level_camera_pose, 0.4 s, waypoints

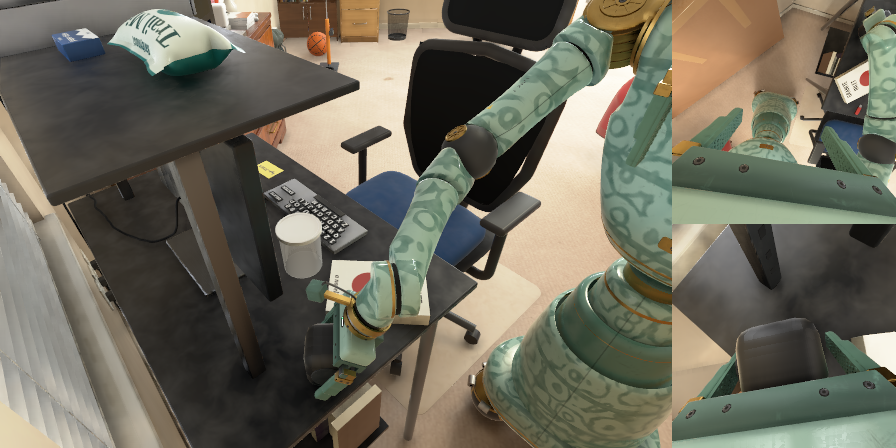R -43 599 349, -51 86 1, 1 -1 100, 110. L 339 217 302, 0 100 0, -64 0 77, 110. Camera 629, -3 65 76, 100 4 0
R489650337449586501501499600110 L585554325500600500436500577110

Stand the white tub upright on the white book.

R497635339449586501500499600110
